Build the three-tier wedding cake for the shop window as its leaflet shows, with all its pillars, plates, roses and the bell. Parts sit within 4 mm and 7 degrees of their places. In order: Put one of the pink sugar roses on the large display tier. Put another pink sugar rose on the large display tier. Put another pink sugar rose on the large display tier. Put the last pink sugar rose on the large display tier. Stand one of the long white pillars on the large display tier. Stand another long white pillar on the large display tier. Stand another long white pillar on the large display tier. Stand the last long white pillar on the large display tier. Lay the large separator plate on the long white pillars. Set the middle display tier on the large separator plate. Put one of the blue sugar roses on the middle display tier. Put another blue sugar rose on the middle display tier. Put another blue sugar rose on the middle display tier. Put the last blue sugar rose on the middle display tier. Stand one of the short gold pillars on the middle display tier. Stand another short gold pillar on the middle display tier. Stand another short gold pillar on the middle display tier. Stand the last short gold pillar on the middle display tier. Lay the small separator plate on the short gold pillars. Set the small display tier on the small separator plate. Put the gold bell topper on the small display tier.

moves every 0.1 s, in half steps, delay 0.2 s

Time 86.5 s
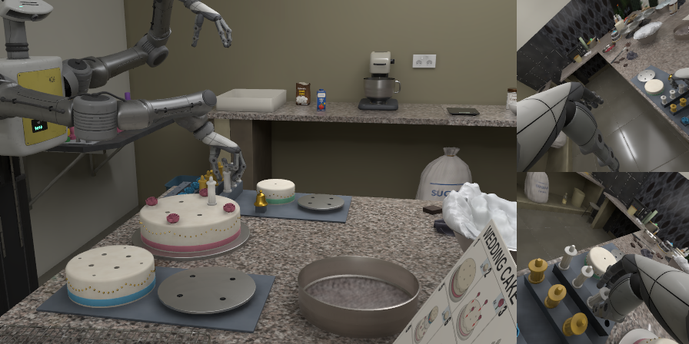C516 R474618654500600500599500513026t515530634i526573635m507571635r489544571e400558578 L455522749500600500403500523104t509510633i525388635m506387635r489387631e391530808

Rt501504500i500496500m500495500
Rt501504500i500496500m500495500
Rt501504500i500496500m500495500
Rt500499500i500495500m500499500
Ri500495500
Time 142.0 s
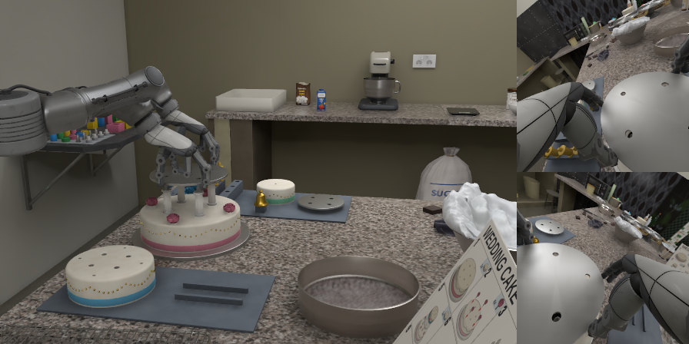C516 R454597566502599513599500483089t510498634i525604635m507604635r489544571e393544482 L454597612501599486401499488090t510503633i524395635m507398635r489456570e358565670

R496514502 L498514489
R494512506 L496512491
R494510506 L496510491
R494510506i502492502 L496510491
R495508504 L496508491e506500494
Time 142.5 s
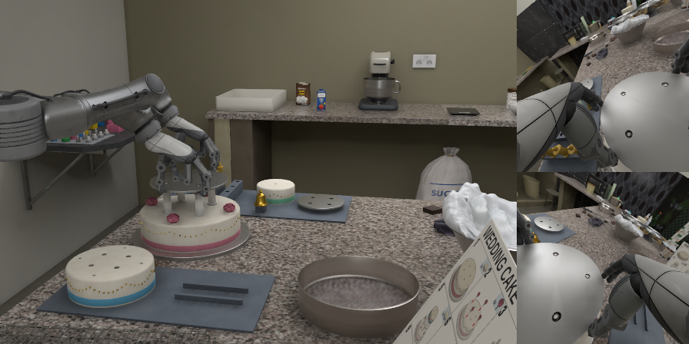C516 R454601565502599512599500483089t510498634i525604635m507604635r489544571e393547482 L454601612501599486401499488090t510503633i524395635m507398635r489456570e358567670

R495508504 L496508491e506500494
R495506504 L498504492e504506493
Ri502492501 L498502492
hold
Ri502492500 L496500491500500500500
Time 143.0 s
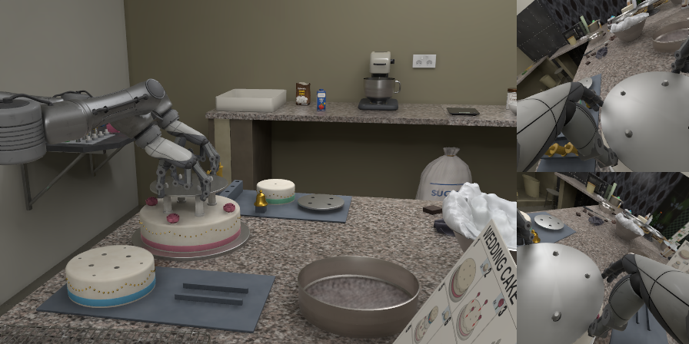C516 R453603565502599513599500483089t510499634i526604636m507604635r489544571e393548482 L454603612501599486401499488090t510503633i524395635m507398635r489456570e358568670

hold
L498498492
R496500502 L498498496
R497498501 L500498500
R500498500501500498500 L500498504
R499498497 L500498507
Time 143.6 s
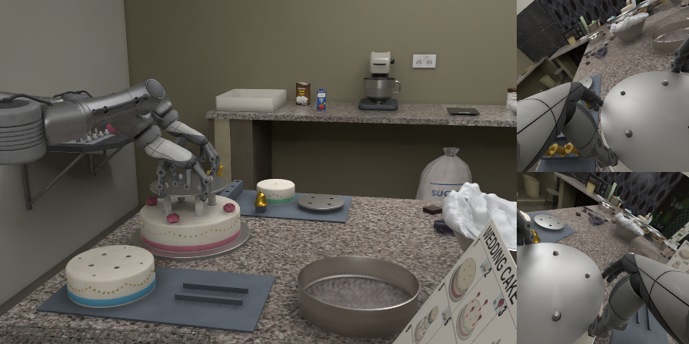C516 R454603565502599513599500483088t510499634i526603635m507604635r489544571e393548482 L454603612501599486401499488090t510503633i525395635m507398635r489456570e357568670

R498498492t500503501 L499498509
R497498486i500496501 L498498511t500498501m500499500
R496496483t500499500i500499501 L497496512t500500501r500500501
R496492483t500497499i499502500 L497492512t500501500m500498500
R497486486t500496499i499506499 L498484511m500499500
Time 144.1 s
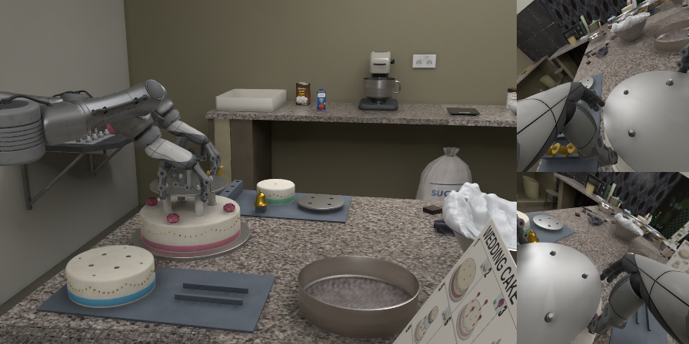C516 R454603564502599513599500483082t511502635i527597636m507604635r489544571e392548480 L455603615501599485401499488087t510501634i526396635m507398635r489456570e356567671

R498480489 L498478506
R497474493i499504499 L498474503
R498470496i499502500 L497470501
R498470496 L498470499
R498474496 L498474496
